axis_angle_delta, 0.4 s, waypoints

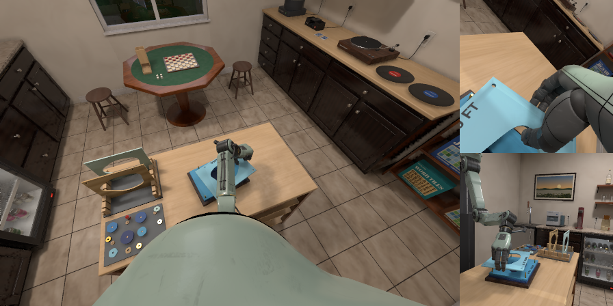R 663 -165 104, -2 -2 -100, 50 -86 1, 40, tips 20 23 149, 30 83 150, 9 83 149, -13 51 68. Base. Camera 103 -11 954, 59 -9 -81, -15 -99 0

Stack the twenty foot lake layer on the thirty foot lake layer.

position: 0.0 1.1 -0.1; rotation: 0.17 -0.05 -0.98 2.1; gripper: 2.6; thumb: 0.2 3.4 -0.9; index: -0.2 -1.6 -0.4; middle: -0.1 -1.4 -0.5; ring: 0.0 0.0 0.0
base: 0.0 0.0 0.0
